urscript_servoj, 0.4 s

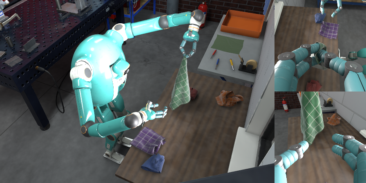R joints 33 46 4 99 103 -75 39, 503 -205 1064, 32 88 -34, 95 -31 9, 43, tips 0 -30 146, 12 29 147, -12 29 147. L joints 101 48 -50 59 -59 92 -137, 548 76 1247, -1 -67 -74, -100 1 0, 0, tips 0 3 142, 12 -6 145, -12 -3 143. Torso joints 485. Base. Camera 805 -1054 2078, -33 63 -70, 90 42 -4
servoj([0.5806, 0.8062, 0.0657, 1.7245, 1.8038, -1.3029, 0.6787]) # right
rq_move(169) # right
set_thumb([0.000, -0.030, 0.146]) # right
set_index([0.012, 0.029, 0.147]) # right
set_middle([-0.012, 0.029, 0.147]) # right
servoj([1.7637, 0.8430, -0.8729, 1.0306, -1.0374, 1.6078, -2.3889]) # left
rq_move(255) # left
set_thumb([0.000, 0.003, 0.142]) # left
set_index([0.012, -0.006, 0.145]) # left
set_middle([-0.012, -0.003, 0.143]) # left
set_torso([0.485])
set_base([0.000, 0.000, 0.0000])

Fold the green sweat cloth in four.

rq_move(168) # right
set_thumb([0.000, -0.031, 0.146]) # right
set_thumb([0.000, -0.013, 0.133]) # left
set_index([0.012, 0.010, 0.137]) # left
set_middle([-0.012, 0.008, 0.138]) # left
